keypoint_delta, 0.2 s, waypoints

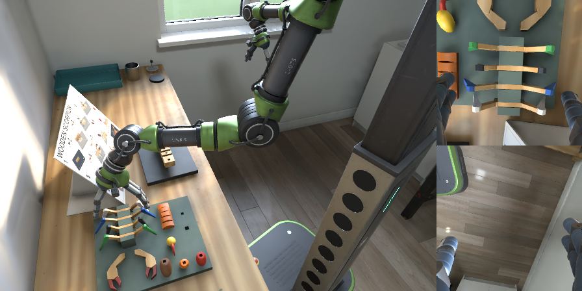R 218 643 1357, 0 100 0, -63 0 77, 126, tips 0 -75 146, 12 74 147, -12 74 147. L -271 740 548, 8 98 -19, -96 2 -29, 126, tips 0 75 145, 12 -74 146, -12 -74 147. Base. Camera 851, 2 66 75, 100 -3 0

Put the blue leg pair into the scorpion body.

R500500500500501501500500501 L500505498497499502498500497t500500500i500500500m500500500 B500500500
